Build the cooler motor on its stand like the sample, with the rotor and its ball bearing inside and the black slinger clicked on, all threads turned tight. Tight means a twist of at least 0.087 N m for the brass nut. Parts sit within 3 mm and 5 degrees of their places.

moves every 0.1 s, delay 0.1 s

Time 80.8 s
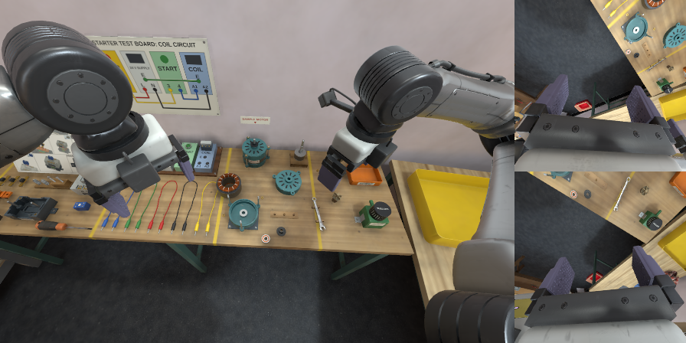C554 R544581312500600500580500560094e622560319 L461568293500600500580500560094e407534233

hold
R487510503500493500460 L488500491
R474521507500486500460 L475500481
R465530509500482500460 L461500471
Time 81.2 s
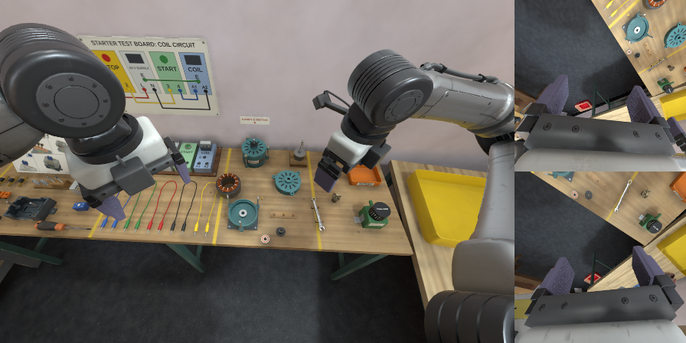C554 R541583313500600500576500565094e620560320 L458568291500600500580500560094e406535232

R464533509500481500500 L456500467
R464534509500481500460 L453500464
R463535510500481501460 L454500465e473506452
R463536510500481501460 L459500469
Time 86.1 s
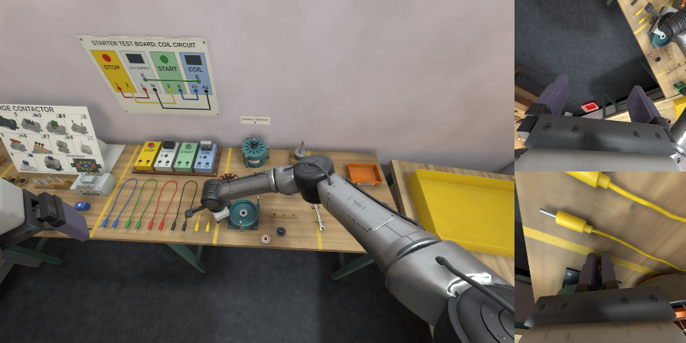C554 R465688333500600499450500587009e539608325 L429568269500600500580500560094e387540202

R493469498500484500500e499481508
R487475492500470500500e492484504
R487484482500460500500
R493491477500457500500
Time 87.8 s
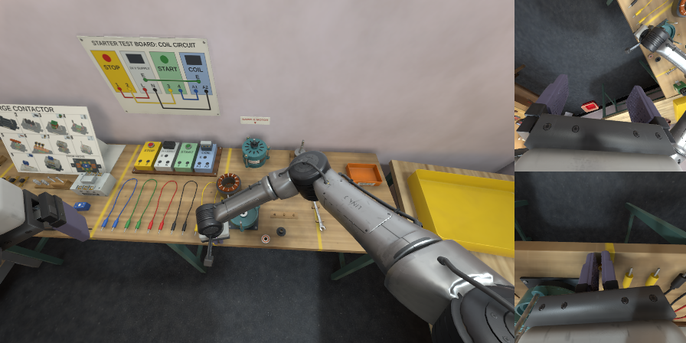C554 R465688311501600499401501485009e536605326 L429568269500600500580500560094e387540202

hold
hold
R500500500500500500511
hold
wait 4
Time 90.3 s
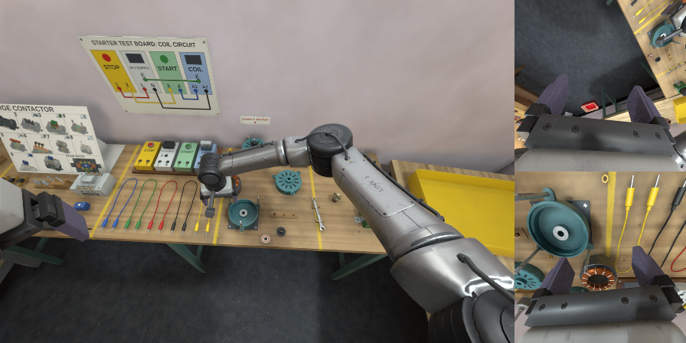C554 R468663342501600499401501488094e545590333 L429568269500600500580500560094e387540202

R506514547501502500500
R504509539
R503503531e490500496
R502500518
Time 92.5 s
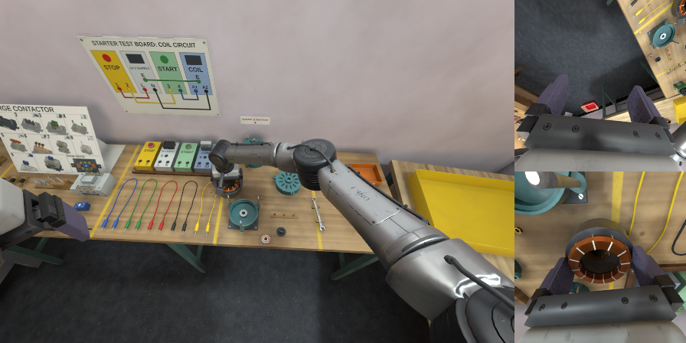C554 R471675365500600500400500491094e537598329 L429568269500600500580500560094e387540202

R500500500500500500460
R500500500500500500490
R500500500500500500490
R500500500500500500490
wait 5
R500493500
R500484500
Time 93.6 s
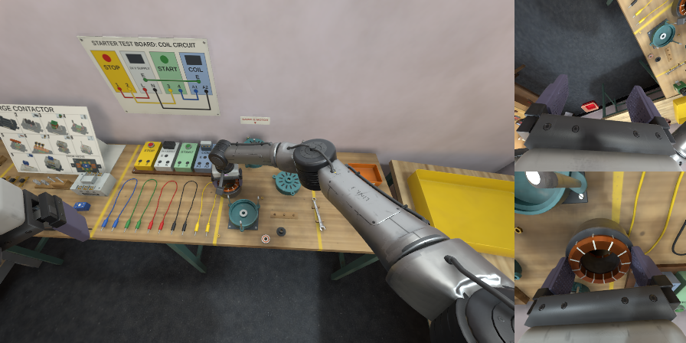C554 R471675365500600500400500491090e537598329 L429568269500600500580500560094e387540202

R500465499
R499447501e515468514
R500434499500501501500
R504436493500502501500
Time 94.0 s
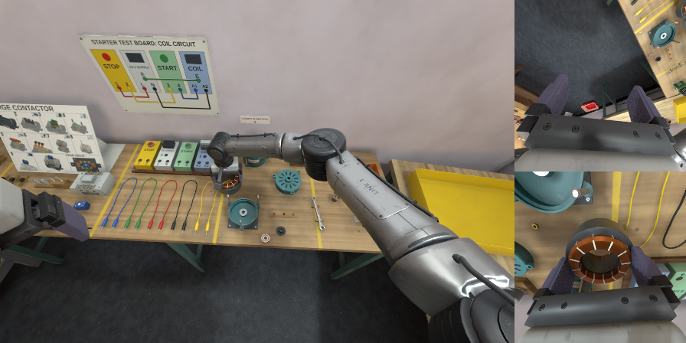C554 R472663364501600500400501491090e541592332 L429568269500600500580500560094e387540202

R508443483500502501500
R512452476500503500500
R516461469500504500500e529479507
R519472463500505501500e531485505
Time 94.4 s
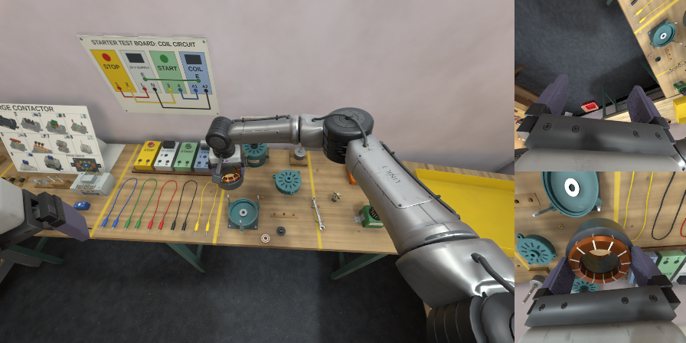C554 R476644356501600500400501495090e552581337 L429568269500600500580500560094e387540202

R521486458500505501500e530493503
R521497458500505500500e525499501
R518505465500504500500e517503500
R513508474500503500500e511502500
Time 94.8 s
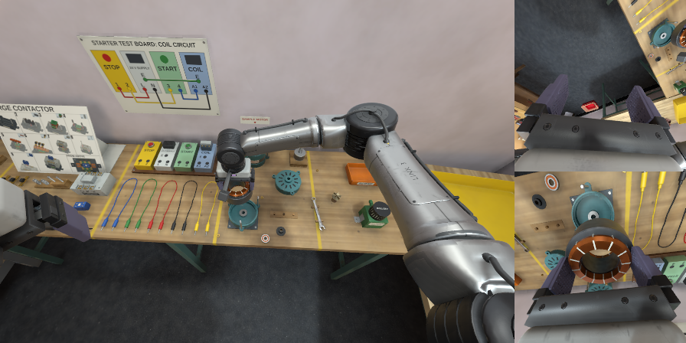C554 R485642339501600500400501502090e564579338 L429569269500600500580500560094e386541202

R507505486e505502500
Re501500500
hold
hold
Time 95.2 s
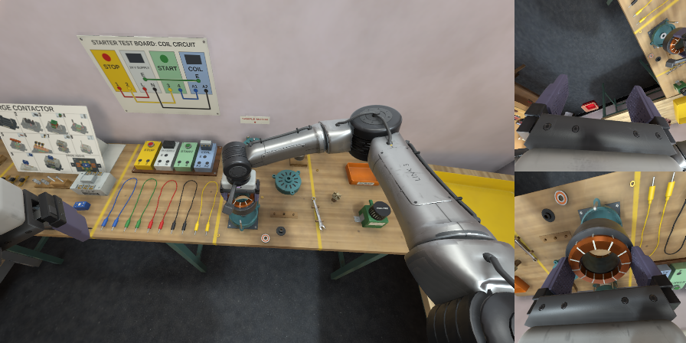C554 R488645333501600500400501504090e567580338 L429568269500600500580500560094e387540202

hold
hold
hold
hold
hold
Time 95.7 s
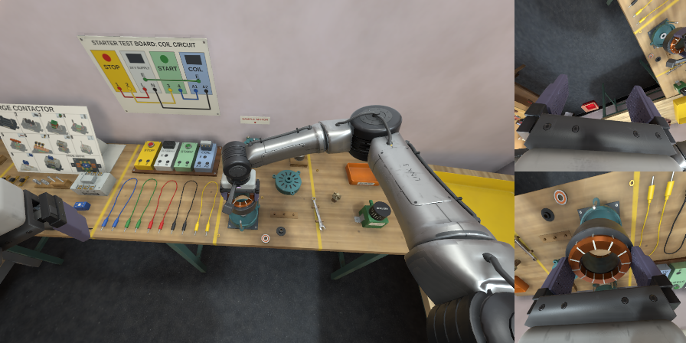C554 R488645334501600500400501504090e567580338 L429569269500600500580500560094e387540202

hold
R499494502
hold
R499494502
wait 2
R499497502
R499502502500501501500e499500500
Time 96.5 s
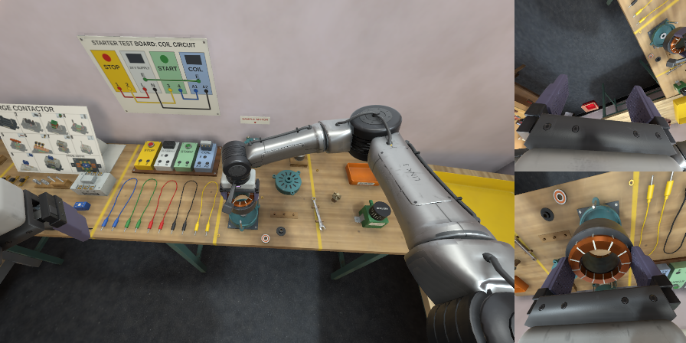C554 R488645334500600500400500504090e567580338 L429569269500600500580500560094e387540202

R500511502e499506499
R500519501e497509499
R500523501e495513498
R500523501e495512498
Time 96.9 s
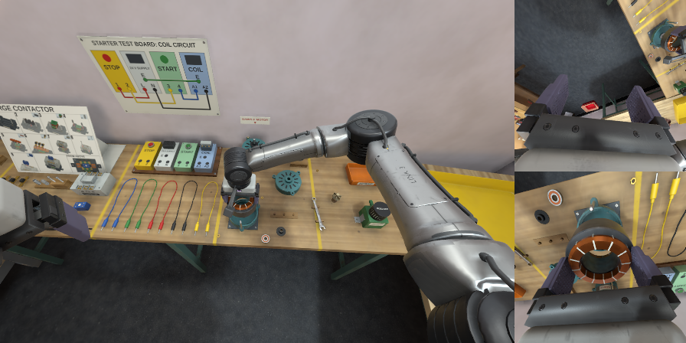C554 R488653334500600500400500505090e566582337 L429568269500600500580500560094e387540202

R500522501e495511498
R500522501e494511498
R500515501e496509498
R499506501e497504499
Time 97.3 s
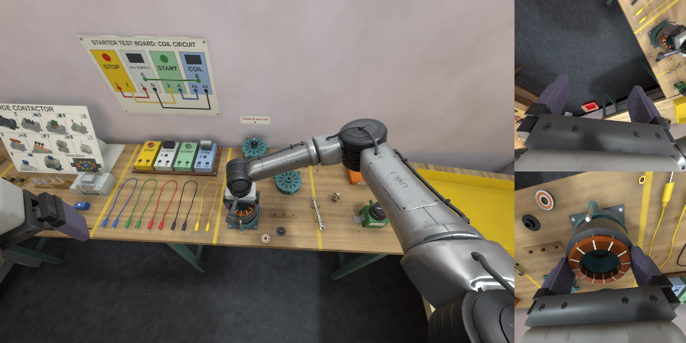C554 R488664334500600500400500505090e564588336 L429568269500600500580500560094e387540202

R499501502e498501500
R500500502e498501500
R500501502e498501500
R500501501e498501500
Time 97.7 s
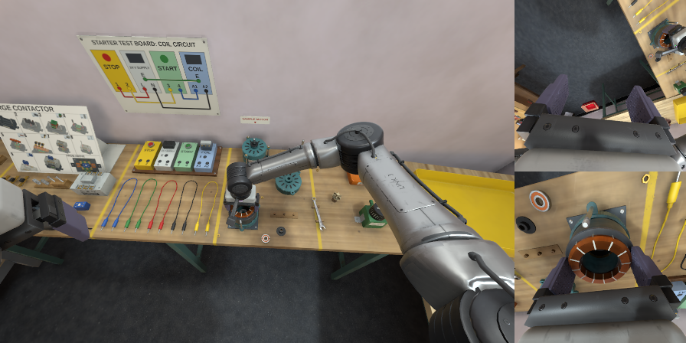C554 R488667334500600500400500505090e564590336 L429568269500600500580500560094e387540202

Re499501500
hold
R500496501
hold
R500501501500500500510
R500500501
hold
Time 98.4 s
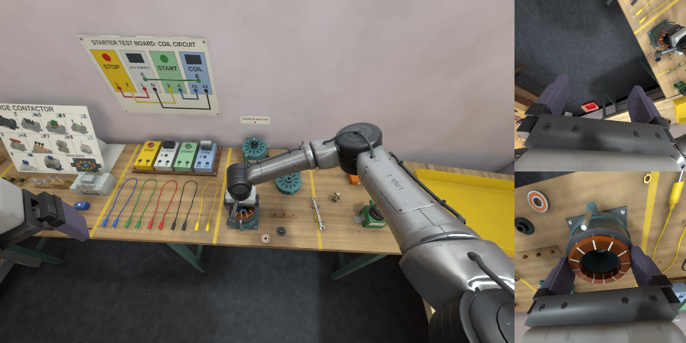C554 R488668334500600500400500505090e563591336 L429568269500600500580500560094e387540202

R500499501
hold
hold
hold
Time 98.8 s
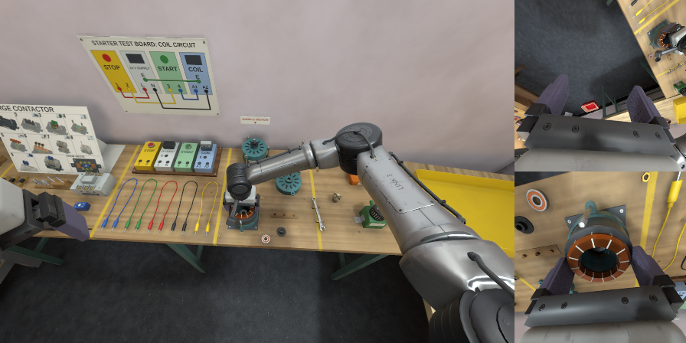C554 R487668334500600500400500505094e563591336 L429568269500600500580500560094e387540202

hold
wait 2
R501501499
hold
hold
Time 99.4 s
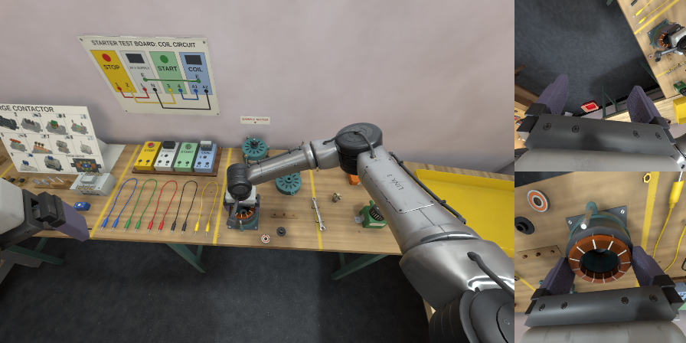C554 R488668334500600500400500505094e563591336 L429568269500600500580500560094e387540202

hold
R500491500
R501481501500500500460
R507468508500503500460
R514462516500508500460
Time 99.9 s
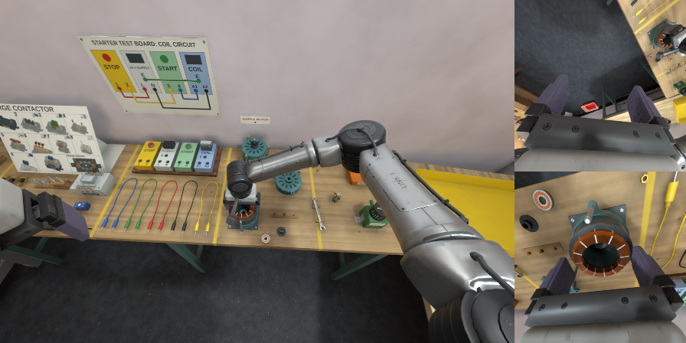C554 R488663334500600500400500505094e564589336 L429568269500600500580500560094e387540202

R523466527500513500460e526478503
R529476534499516500460
R533486538499518500461
R534492538500518500500
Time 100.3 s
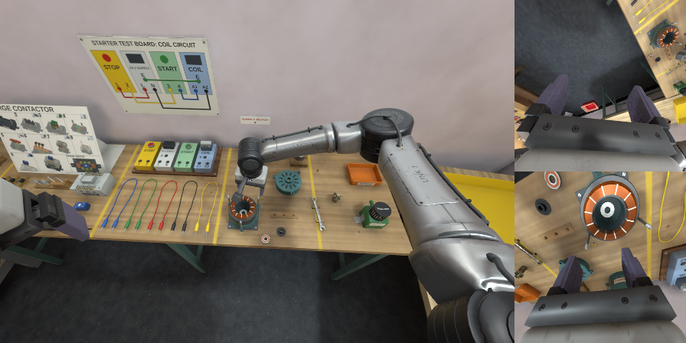C554 R498651346500600499403500524059e574582337 L429568269500600500580500560094e387540202

R533496538501518500500
R533498539500519500500
R533500539500519500500e517496497
R534501539500518500500
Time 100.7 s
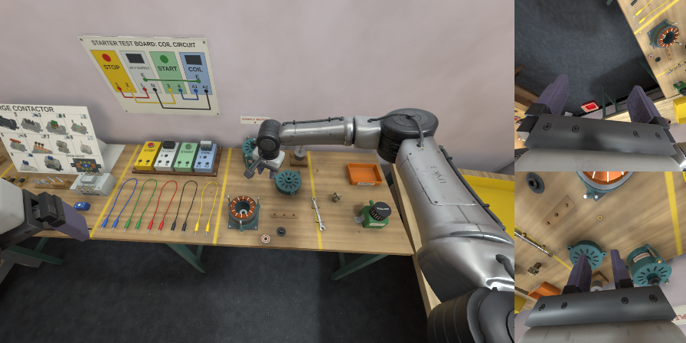C554 R512649361499600499413500549034e585580336 L429568269500600500580500560094e387540202

R533502538500518499500
R534504538500519499500
R533504538501519500500
R534504538501518500500
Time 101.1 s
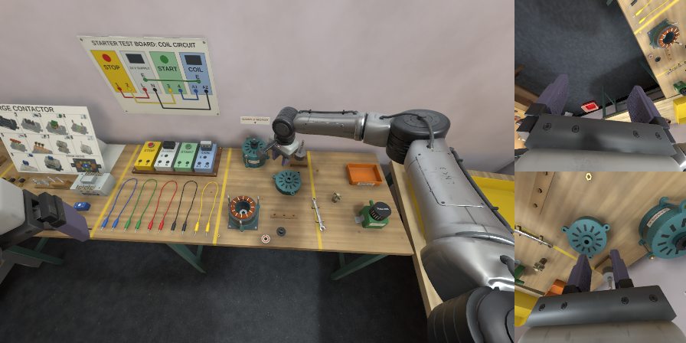C554 R526651377500600499429500570034e590580334 L429568269500600500580500560094e387540202

R534504539500518500500
R533504539500518500500e497501500
R532504538500518500500e491501502
R531501536501518500500
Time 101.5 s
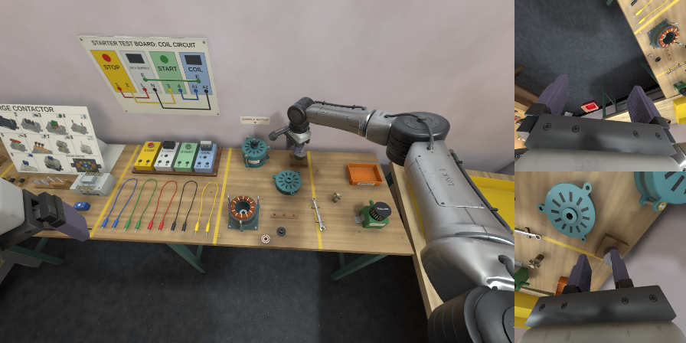C554 R540652393499600499449500586034e591581334 L429568269500600500580500560094e387540202

R527497531501515500500
R521494525501512499500
R512495515500507499500
hold
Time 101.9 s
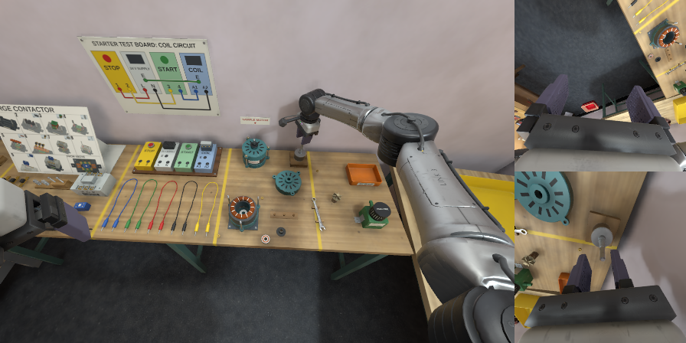C554 R550651405500600500468500595034e586583335 L429569269500600500580500560094e387540202

R500500500
hold
hold
R500503500
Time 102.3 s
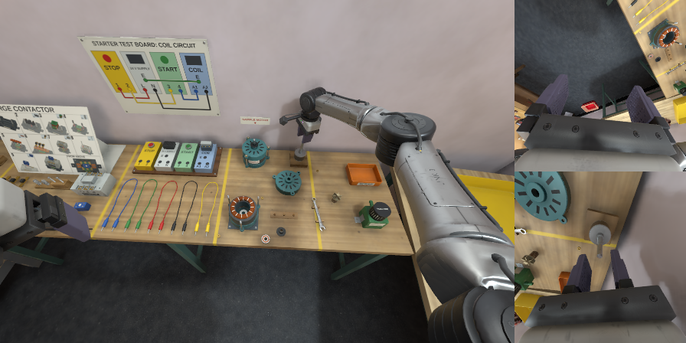C554 R550651405500600500468500595034e585583335 L429569269500600500580500560094e387540202

R500508499
R500515498
R500520499
R500523500
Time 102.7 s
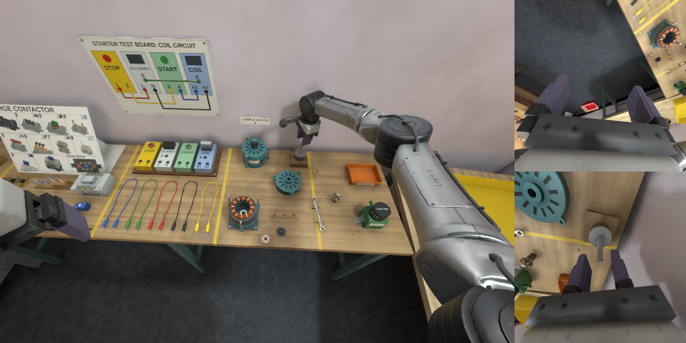C554 R550655405500600500468500595034e585584335 L429569269500600500580500560094e387540202

R500521500
R501513499
R500505500
hold
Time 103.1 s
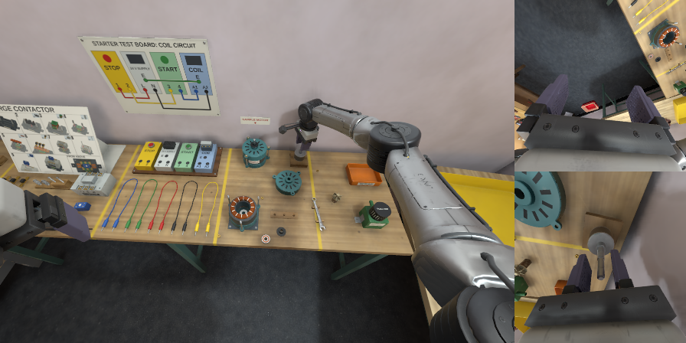C554 R551662405500600500468500595034e582589335 L429569269500600500580500560094e387540202

R499500500500500500466
R500500500
hold
hold
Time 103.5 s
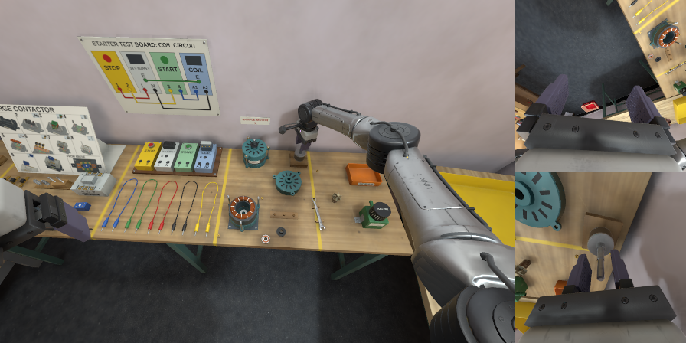C554 R550662405500600500468500595034e582589335 L429569269500600500580500560094e387540202

hold
hold
hold
hold
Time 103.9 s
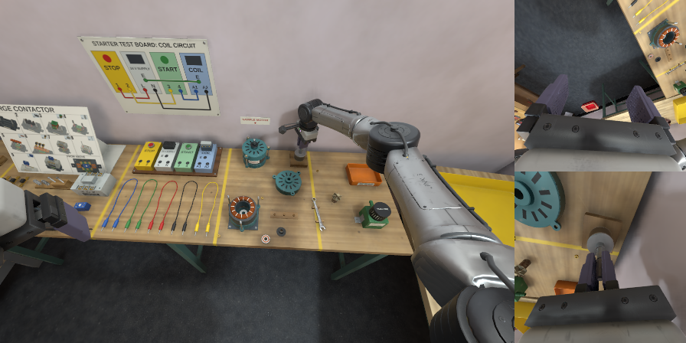C554 R550662405500600500468500595009e581589335 L429569269500600500580500560094e387540202

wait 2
R500487500
R498474497
R487467487e522477499
R475468474e525477497
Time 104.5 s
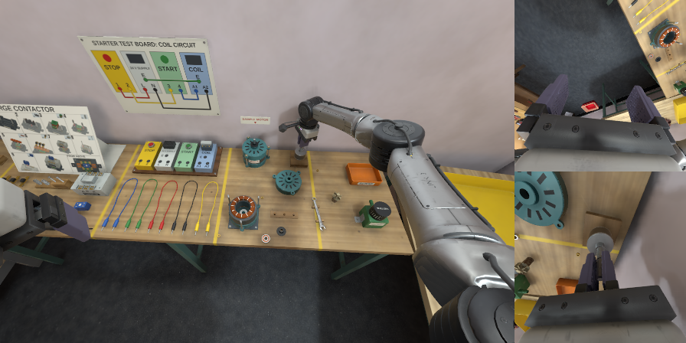C554 R550658404500600500468501595009e584587335 L429569269500600500580500560094e387540202

R467474463e522482497
R464479460e515487497
R464483460e509491498
R463483460e504491499
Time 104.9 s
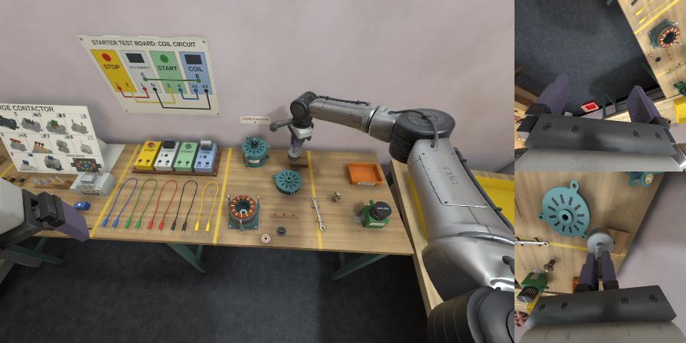C554 R540648393500600500468500595009e592579334 L429568269500600500580500560094e387540202

R463485459e499492501
R463486459
R463487459
R463487459
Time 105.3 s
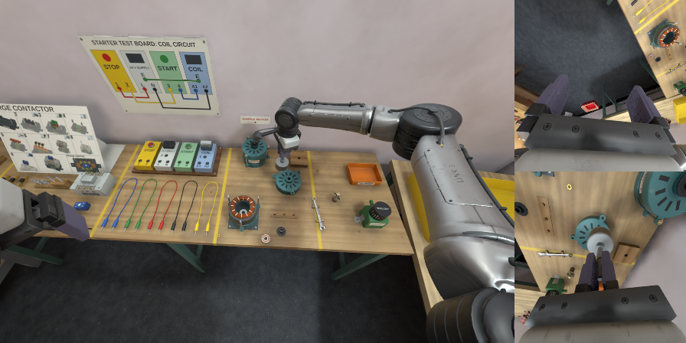C554 R524642374500600500468500595009e592576334 L429568269500600500580500560094e387540202

R463488459
R463489459e480495505
R462490459
R463491460
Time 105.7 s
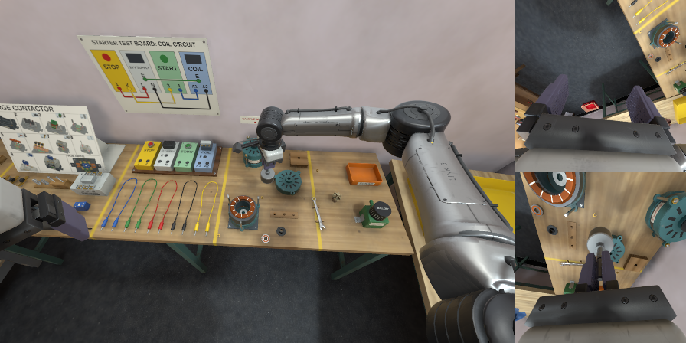C554 R511638359500600500469500595009e586575336 L429568269500600500580500560094e387540202

R464494460
R466497461
R470503467e472504502
R477507475e477504501
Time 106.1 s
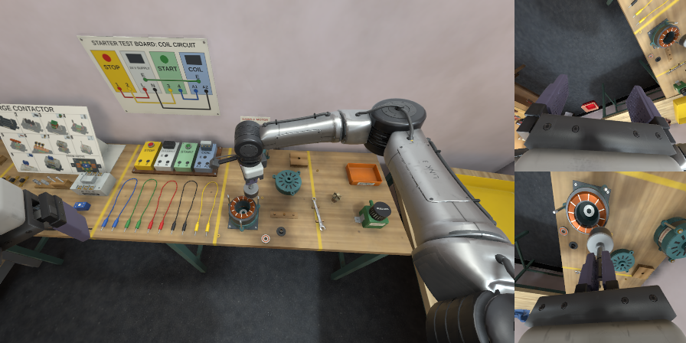C554 R494636341500600500469500595009e574576338 L429568269500600500580500560094e387540202

R488505486e485503500
R496501495e494501500
Re499499500
hold
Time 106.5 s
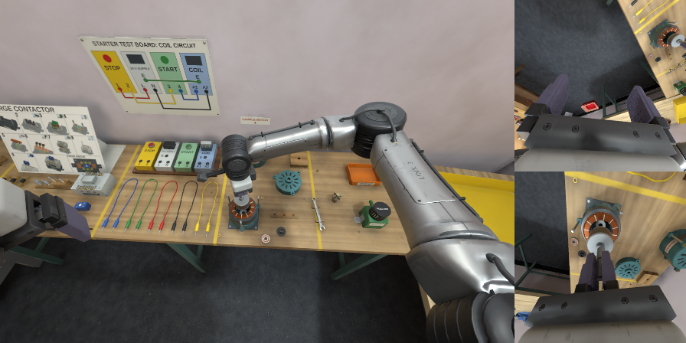C554 R488639333500600500468500595009e568578338 L429569269500600500580500560094e387540202

hold
hold
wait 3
R500497501
hold
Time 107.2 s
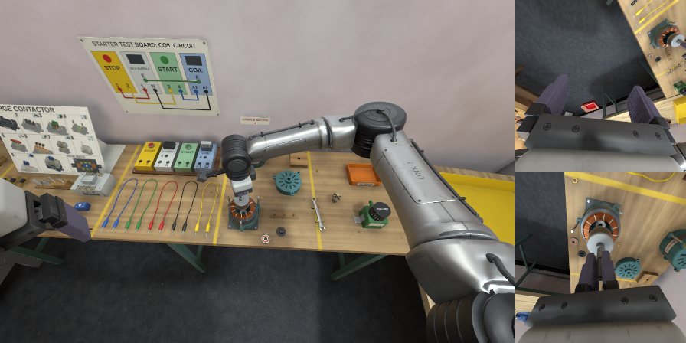C554 R488640334500600500468500595009e568578338 L429569269500600500580500560094e387540202

hold
R499498501
hold
hold
R500501500
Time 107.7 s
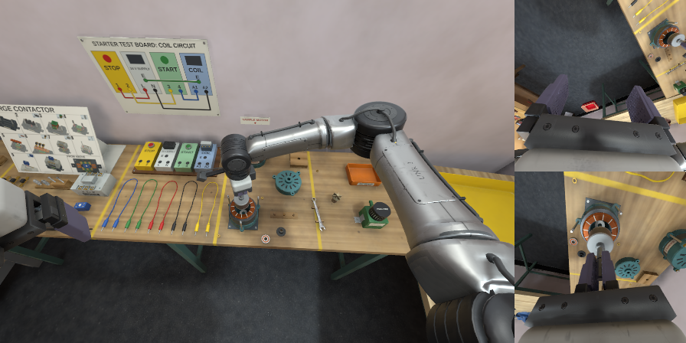C554 R487639334500600500469500595009e568578338 L429569269500600500580500560094e387540202

R501505500
R501514500
R500522501
R500527500
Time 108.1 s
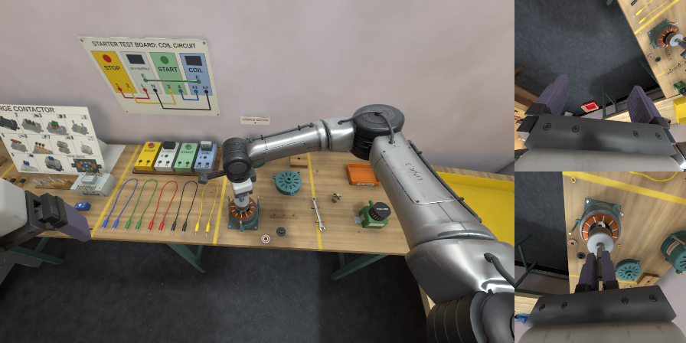C554 R488644334500600500469500595009e568579338 L429569269500600500580500560094e387540202

R500526500
R500518501
R500510501e498503500
R500505501e498501500
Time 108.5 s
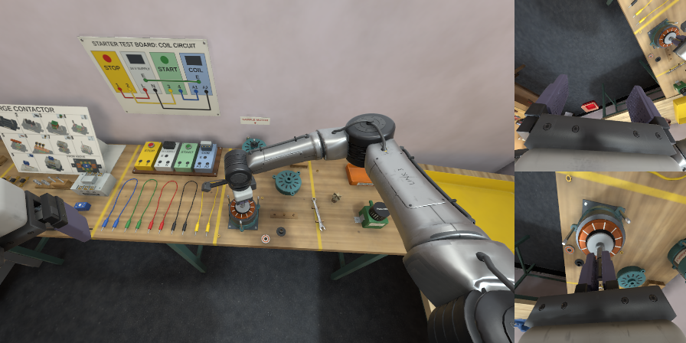C554 R488654334500600500468500595009e566585337 L429569269500600500580500560094e387540202

R500505500e499501500
R499505500e498501500
R500506500
R500505501
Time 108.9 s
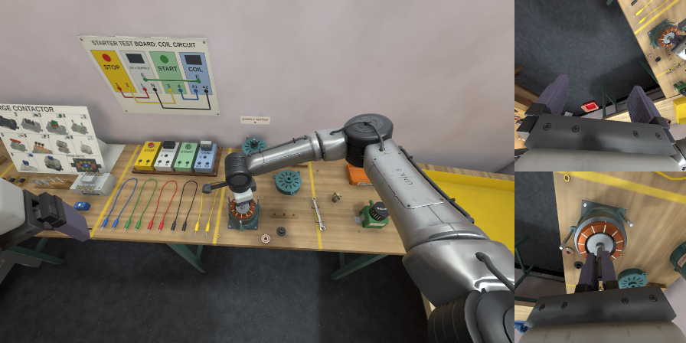C554 R488656334500600500468500595009e566585337 L429568269500600500580500560094e387540202

R500505501
hold
R500500501
hold
hold
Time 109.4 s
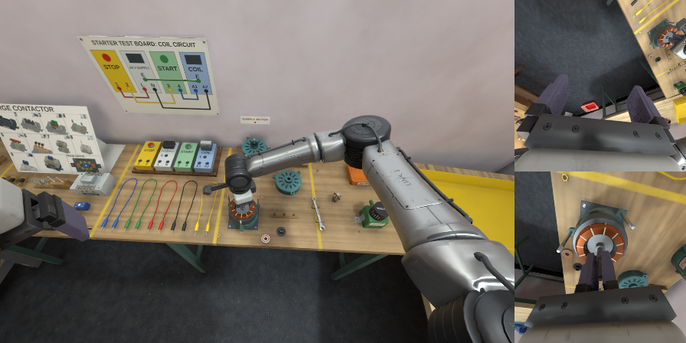C554 R488658334500600500468500595009e565586337 L429568269500600500580500560094e387540202

R500501500500500501521
R500500500
hold
hold
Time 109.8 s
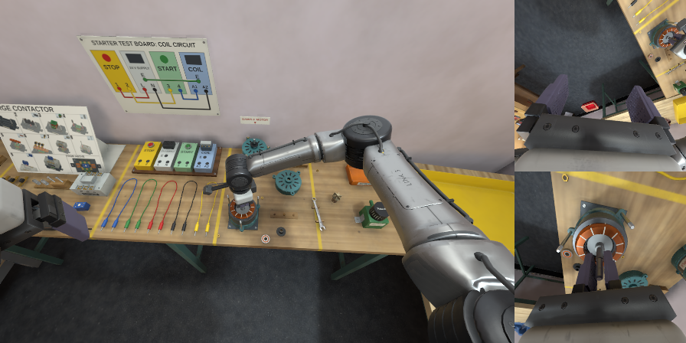C554 R488658334499600499468500595019e566586337 L429568269500600500580500560094e387540202

R500500500
hold
hold
R499483502500500500516
R499467502
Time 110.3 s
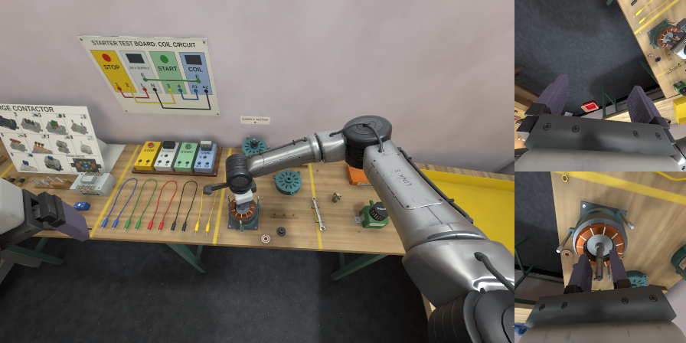C554 R488658334499600500468500595030e566586337 L429568269500600500580500560094e387540202

R506461495
R516470483500500499500
R525491473
R528513469e521503498
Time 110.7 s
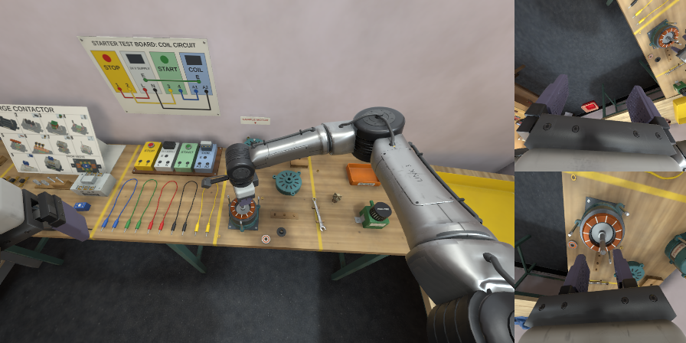C554 R490645331499600500468500595045e570580337 L429568269500600500580500560094e387540202

R527531470
R523538474500500500500
R520543478
R517544481
